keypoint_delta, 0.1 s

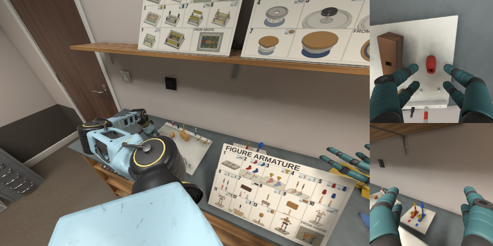R 514 318 245, -10 8 99, 100 0 10, 112, tips 19 -66 131, 19 66 131, -19 66 131, -19 -66 131. L -221 605 616, 17 96 21, -78 0 62, 44, tips 18 29 131, 19 -31 131, -19 -30 131, -19 31 131. Base. Head 72 38. Camera 655, 0 62 78, 100 0 0

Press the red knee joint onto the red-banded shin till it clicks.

R500500500t500500500i500500500m500500500r500500500 L501514500506500495492500506t500495500i500505500m500505500r500495500 B500500500
